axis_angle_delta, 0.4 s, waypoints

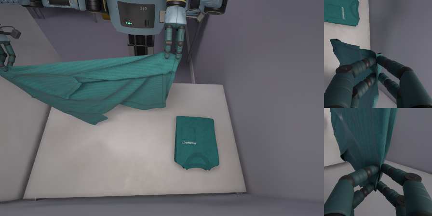R 574 -459 556, 67 0 -74, 74 1 67, 1, tips 19 -6 130, 19 12 132, -19 3 131, -19 -14 129. L 573 150 663, 67 0 -75, 75 0 67, 0, tips 19 4 132, 19 -11 132, -19 -9 132, -19 7 132. Base. Camera 963 75 1056, -43 9 -90, 1 100 9

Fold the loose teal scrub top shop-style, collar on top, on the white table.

right position: 0.0 0.0 0.1; rotation: -0.20 -0.89 -0.41 0.3; gripper: 0.0; thumb: 0.0 2.7 -1.8; index: 0.0 -4.1 -3.1; middle: 0.0 -3.6 -3.1; ring: 0.0 3.5 -2.4
left position: 0.0 0.0 0.0; rotation: -0.61 -0.79 0.07 0.4; thumb: 0.0 -3.1 -2.2; index: 0.0 4.3 -3.4; middle: 0.0 4.3 -3.5; ring: 0.0 -4.1 -3.4
